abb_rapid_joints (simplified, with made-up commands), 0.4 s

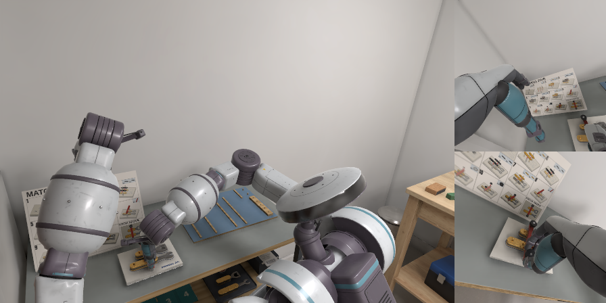R joints 142 -4 -94 98 75 -105 125, 624 269 73, -1 1 -100, 90 -44 -1, 19, tips 23 38 153, 34 75 155, 9 79 154. L joints 146 68 -56 106 82 -96 38, 660 398 449, 24 -8 -97, -97 -4 -24, 119, tips 22 14 152, 30 -130 154, 6 -130 154. Torso joints 271. Base. Camera -164 690 884, 65 -65 -40, -70 -71 3
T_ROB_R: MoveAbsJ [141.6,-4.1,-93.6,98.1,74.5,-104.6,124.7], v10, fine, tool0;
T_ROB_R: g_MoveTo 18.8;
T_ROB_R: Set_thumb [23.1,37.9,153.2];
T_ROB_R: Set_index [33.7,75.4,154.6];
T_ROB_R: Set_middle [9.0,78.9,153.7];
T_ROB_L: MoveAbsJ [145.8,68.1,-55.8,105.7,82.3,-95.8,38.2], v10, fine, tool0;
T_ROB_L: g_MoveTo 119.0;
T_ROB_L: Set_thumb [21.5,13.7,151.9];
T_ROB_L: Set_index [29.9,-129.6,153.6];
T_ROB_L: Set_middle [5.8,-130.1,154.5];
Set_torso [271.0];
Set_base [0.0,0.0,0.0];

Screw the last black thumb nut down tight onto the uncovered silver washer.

T_ROB_R: MoveAbsJ [142.8,-10.8,-96.0,85.5,90.0,-115.4,151.8], v150, fine, tool0;
T_ROB_R: g_MoveTo 4.1;
T_ROB_R: Set_thumb [22.1,54.9,148.1];
T_ROB_R: Set_index [31.8,66.0,151.6];
T_ROB_R: Set_middle [8.9,73.9,151.7];
T_ROB_L: MoveAbsJ [144.8,67.8,-54.4,105.9,81.8,-96.4,38.3], v20, fine, tool0;
Set_base [-0.3,-0.1,0.0];
